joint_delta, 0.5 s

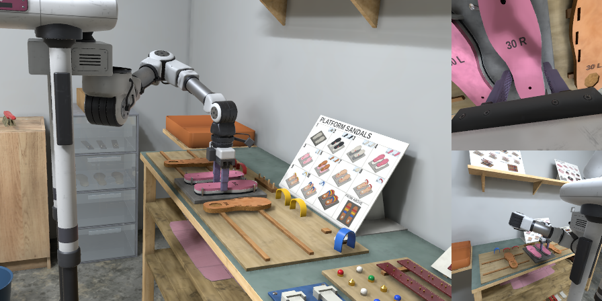R joints -57 106 99 136 85 73 -76, 572 -55 51, 1 1 -100, -4 -100 -1, 59. Torso joints 653. Base. Camera 50 -1341 508, 37 90 -25, 93 -37 6

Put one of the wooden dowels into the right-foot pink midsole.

R493515464489461516518505 B500500500
